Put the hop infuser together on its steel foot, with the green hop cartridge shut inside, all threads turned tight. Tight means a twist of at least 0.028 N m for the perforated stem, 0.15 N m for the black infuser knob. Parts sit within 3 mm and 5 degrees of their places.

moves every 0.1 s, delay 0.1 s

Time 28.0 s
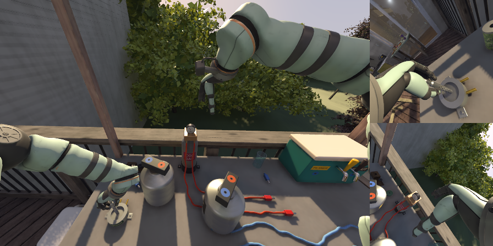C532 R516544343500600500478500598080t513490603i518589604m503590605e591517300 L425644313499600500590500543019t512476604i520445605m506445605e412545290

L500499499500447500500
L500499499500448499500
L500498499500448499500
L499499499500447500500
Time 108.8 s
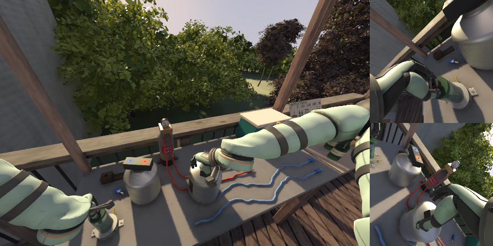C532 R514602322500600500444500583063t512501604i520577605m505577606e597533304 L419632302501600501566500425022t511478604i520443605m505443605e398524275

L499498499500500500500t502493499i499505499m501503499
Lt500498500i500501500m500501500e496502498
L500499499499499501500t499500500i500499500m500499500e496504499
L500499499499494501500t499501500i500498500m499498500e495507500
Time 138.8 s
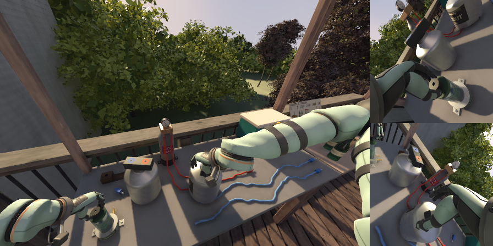C532 R514602322500600500444500583063t512501604i520577605m505577606e598533304 L419632302501600500472500404025t513479604i521442606m505443605e377603217

L501499499500523500500t505464483i497518493m499517492e501502502
L501499499500543500500t505463481i497519493m499518492
L501498500501552500500t505462480i497521492m499520491
L501498501500554500500
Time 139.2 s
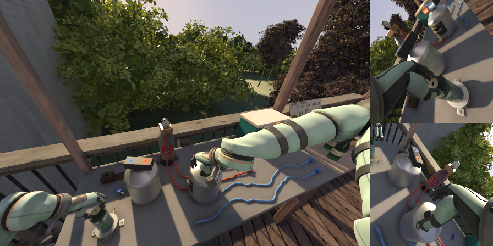C532 R514602322500600500444500583063t512501604i520577605m505577606e598533304 L419632302500600500426500432020t514477604i519444605m505444604e375600222

L501498501500554500500
L502498500500553499500t503462479m500518491
L502498499500553500500
L502498499500554500500
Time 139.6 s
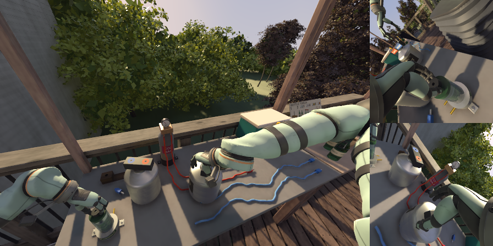C532 R514602322500600500444500583063t512501604i520577605m505577606e598533304 L419632302500600500400500507020t516477604i518444605m506445604e373589239

L502498499500554500500t500462479m499517492
L502498498500553500500
L503498498500553501500
L502498498500554501500
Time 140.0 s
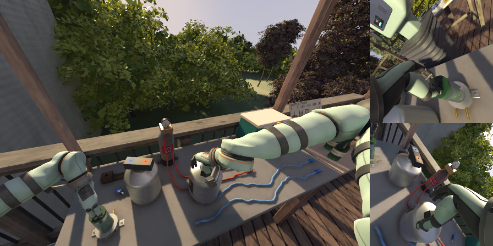C532 R514602322500600500444500583063t512501604i520577605m505577606e598533304 L420632302501600500436500577021t515477604i518444605m507445604e377578257

L502498498500554501500
L502498498500553501500
L502498498500554501500
L502498497500554501500
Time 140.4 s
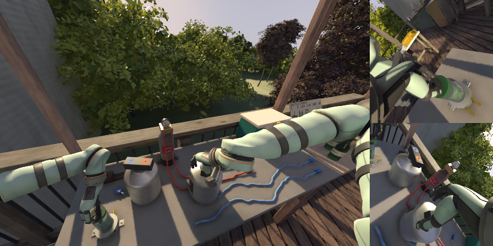C532 R514602322500600500444500583063t512501604i520577605m505577606e598532303 L420632302501600500512500599021t515477604i519444605m507445604e384565270

L501498497500554501500e515478517
L501498497500553501500
L501498497500553501500t500462479m497518491
L500498498500554501500
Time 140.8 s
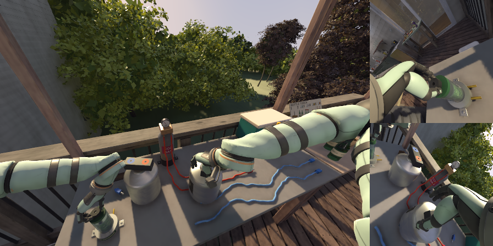C532 R514602322500600500444500583063t512501604i520577605m505577606e598533303 L419633301500600500580500560020t515477604i519444605m505445605e389555275

L500499498500554500500
L500498497500554500500
L499498497501554500500t499463480e490484488
L499499497501552500500
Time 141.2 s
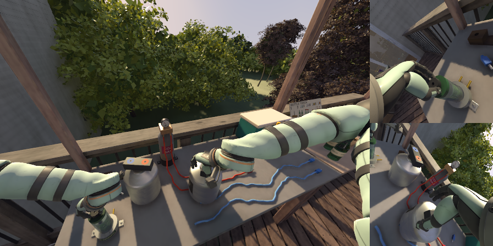C532 R514602322500600500444500583063t512501604i520577605m505577606e598533303 L419632302500600500599500483019t514476604i518443605m501446604e387547273

L499498497500541500500
L498498498500530500500e492489487
L499499498501525500500e503478496
L501500499501524499500e528455512
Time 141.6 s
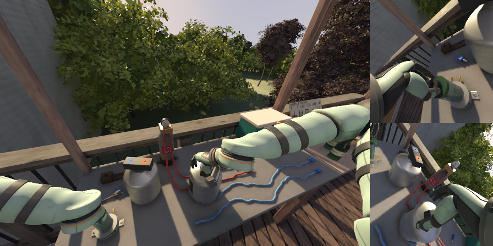C532 R514602322500600500444500583063t512501604i520577605m505577606e598532303 L419632302500600501577501437019t513476604i518443605m501446604e385540269

L499499499500518499500t499463481e546447521
L497498498499509500500e534467514
hold
hold
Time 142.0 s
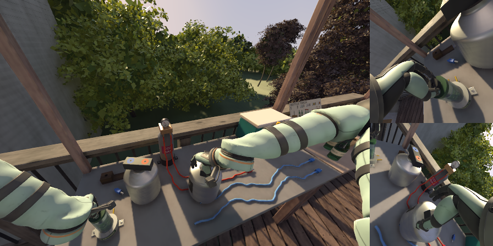C532 R514602322499600500444500583063t512501604i520577605m505577606e597533303 L418632302500600500565500424019t511476604i518443605m501445604e397525275

hold
Lt499477491i500512496m503511495
Lt500498500i500501500m500501500
Lt500501500i499499500m499499500
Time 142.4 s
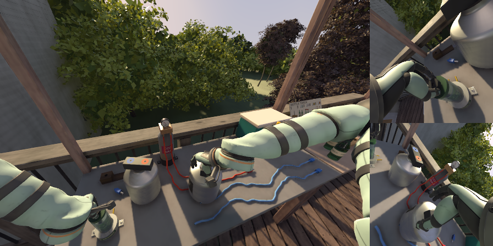C532 R514602322500600500444500583063t512501604i520577605m505577606e598532303 L419632302500600500565500424021t512478604i519443605m501445604e398525275

L499498498i499498500m499498500
Lt499501499i499498500m499498500
Lt499501499i500498500m499497500
Lt499506500i500494500m501494501
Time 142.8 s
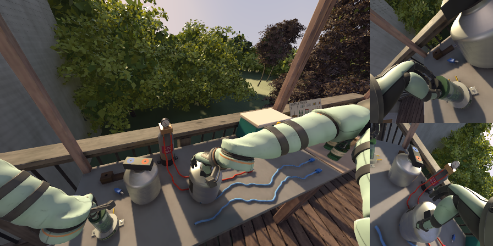C532 R514602322500600500444500583063t512501604i520577605m505577606e598532304 L419632302500600500565500424027t513480604i518440605m500443605e398525275

Lt499506500i501495500m503496500
Lt500504501i502497500m503497501
Lt501501500i502501500m503498500
L500499499500499500500t501499500m503499500
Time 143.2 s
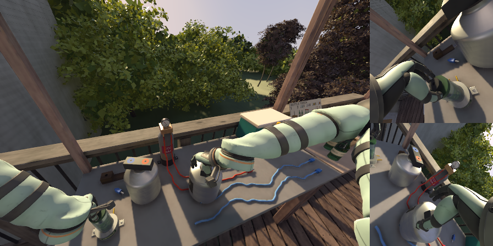C532 R514602322500600500444500583063t512501604i520577605m505577606e598532304 L419632302500600500566500424036t512485604i520436605m503438605e398525275

L500499499500498500500e498503500
L500499499500488500500e495509501
L500499499501468500500
L500499499501454500500
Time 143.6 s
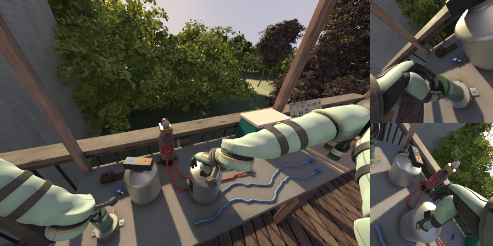C532 R514602322500600500444500583063t512501604i520577605m505577606e598533304 L419632302500600501582500442035t512484604i520437605m505438605e398528276

L502498498500449500500
L502498498499447500500
L502499499499448500500
L501499499500448500500
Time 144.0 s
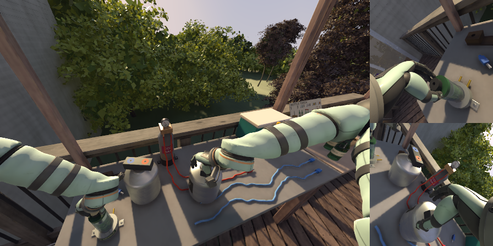C532 R514602322500600500444500583063t512501604i520577605m505577606e598533304 L419632301500600500598500518035t513484604i520437605m505438605e400535281

L500499498500448500500
L500499499500448500500
L500499499500449500500
L500499499500449500500
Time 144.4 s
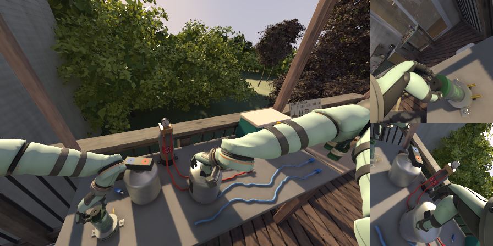C532 R514602322500600500444500583063t512501604i520577605m505577606e598532304 L420632301499600500556500583035t513484604i520437605m505438605e396543280

L500499500500448500500
L500499500500448500500
L500499499501448500500
L499499499501448500500
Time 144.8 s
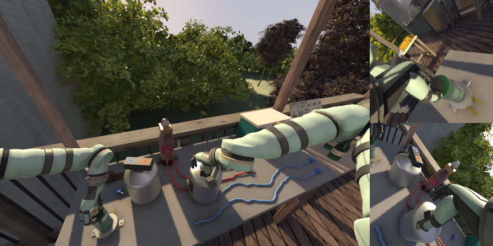C532 R514602322500600500444500583063t512501604i520577605m505577606e598533303 L420632302499600500479500598035t513484604i520437605m505438605e386551273

L499499499500448499500
L499499499501448499500
L499499500501448500500
L500499499501448500500
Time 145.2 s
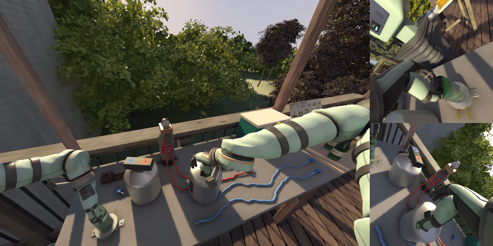C532 R514602322500600500444500583063t512501604i520577605m505577606e598533304 L419632302500600499415500553035t513484604i520437605m505438605e375556259

L500499499501448500500
L500499499501448500500
L500499499501448500500
L501499499501452500500
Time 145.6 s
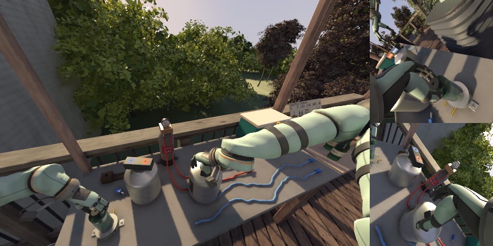C532 R514602322500600500444500583063t512501604i520577605m505577606e598533304 L419632303499600499403499476035t513484604i520437605m505438605e368554243

Re499501501 L501499498501460500500e497485483
L501498498501466500500
L504498499501472499500e498496492
Re500500500 L508499499500481498500e495522485
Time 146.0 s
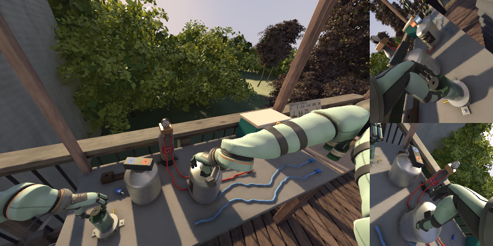C532 R514602322500600500444500583063t512501604i520577605m505577606e598533304 L419633303500600500428500430035t513484604i520437605m505438605e367550237

L504499499500488499500e493542477
L501499499501491500500e496552475
L498498499501491500500e500554474
L497498498501490500500e504548478
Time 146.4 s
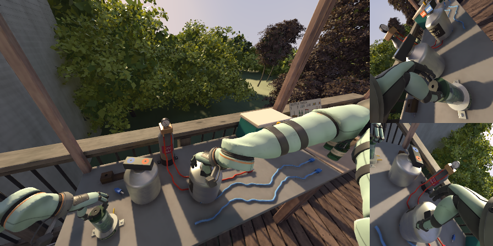C532 R514602322500600500444500583063t512501604i520577605m505577606e598533304 L420633303501600499440500420035t512484604i520437605m505438605e365570226

L498498498501490500500e506540482
L500498500500491501500e508537488
L500498500500491501500e510535491
L501499500501491500500e511532492
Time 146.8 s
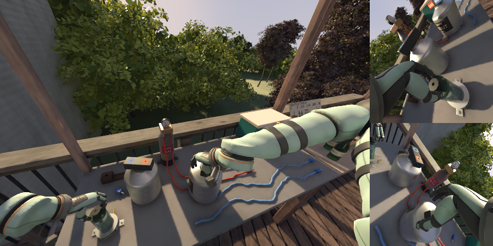C532 R514602322500600500444500583063t512501604i520577605m505577606e598533304 L419633303500600500451500413035t512484604i520437605m505438605e367583221

L501499499501491500500e512529493
L500498499500492500500e512527495
L500498499500492500500t500498500i500503500m500503500e513526497
L501499499500491501500t500492500i500509500m500508500e514525498
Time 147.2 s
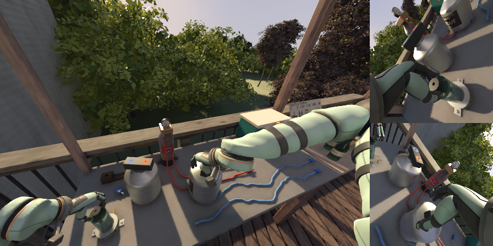C532 R514602322500600500444500583063t512501604i520577605m505577606e598533304 L419632302501600500465500407034t513484604i520438605m505438605e374598217

L501499499500491501500t500489500i500511500m500510500e514522499
Lt500496500i500502500m500502500e510515499
L501498499500503500500t502484495i498507497m500506497e506510500
L501499499500521500500t504469487i497515494m499513493e501501503
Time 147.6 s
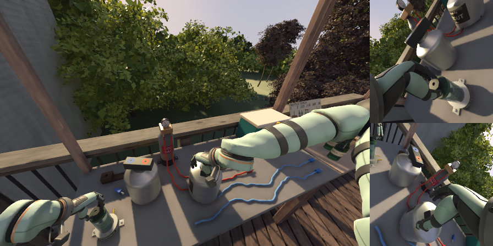C532 R514602322500600500444500583063t512501604i520577605m505577606e598533304 L419632302501600500470500405023t512479604i520443605m505444605e378606217

L501499500500538500500t506462480i497520492m499518491
L502498500500546500500
L502498500500547500500t504462480i498523491m500518492
L503498499500547500500
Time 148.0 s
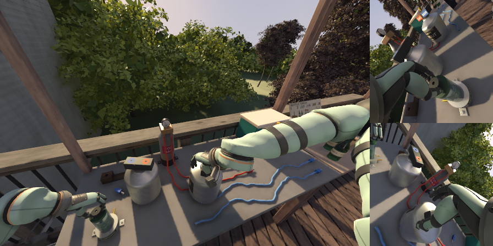C532 R514602322500600500444500583063t512501604i520577605m505577606e599533304 L419633303500600499419500441019t516476604i520443605m505447604e375598224

L504498498500547500500t501463480
L503498497500547500500
L503498496500547500500
L503498496500547500500
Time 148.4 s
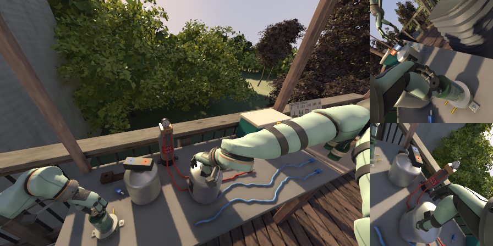C532 R514602322500600500444500583063t512501604i520577605m505577606e598533303 L419633302500600500400500499019t516477604i523445605m507447604e373591234

L502498496500547500500t501461479i494521492m498516492
L501498496500547500500
L501498496499547500500t501462480i495520492
L501498496499548501500
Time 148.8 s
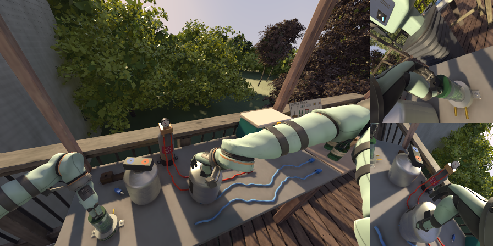C532 R514602322500600500444500583063t512501604i520577605m505577606e598532303 L420633302501600500428501570019t518477604i520444605m507447605e376579255

L500498496500545501500t498463481m497514493
L498497496500528501500
Lt491463481
L498498496
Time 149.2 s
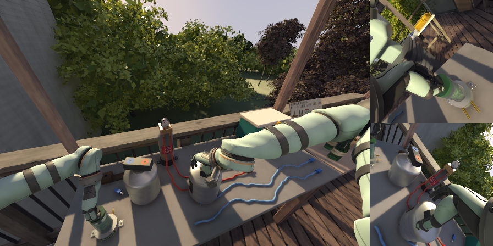C532 R514602322500600500444500583063t512501604i520577605m505577606e597532303 L420633302500600500463500593017t523476604i518443605m504450604e379573263

Lt489464481i499523491m500510494
L498498496500505500500
L498498496500521500500t488464481m501510494
L499498496500535501500t487464481i497522492
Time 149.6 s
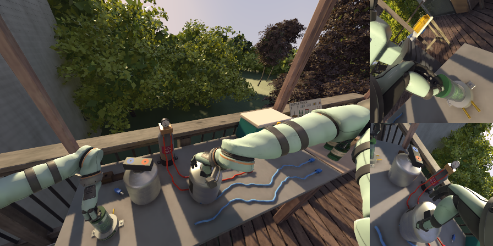C532 R514602322500600500444500583063t512501604i520577605m505577606e598532303 L420633302501600500475500597016t524475603i522443605m503451604e381571265

L499497496500530501500t485466482i496520492
L497497496500518501500t482469484i496520493m501506496
L496497496500509501500t479471486i496518494m501504497
Lt478474488i497517495m501502498
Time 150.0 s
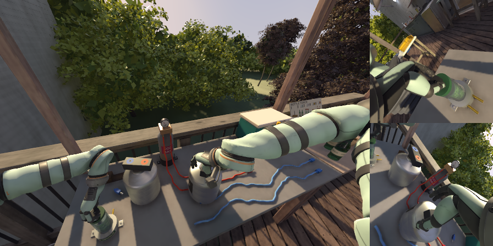C532 R514602322500600500444500583063t512501604i520577605m505577606e597532303 L420633301500600499503501600013t529473603i520443606m503454604e383567269

L496497497t478476489i498518494
Lt478477490m502501498
Lt485483494i499514496m501501498
Lt495495499i500505499m501500499
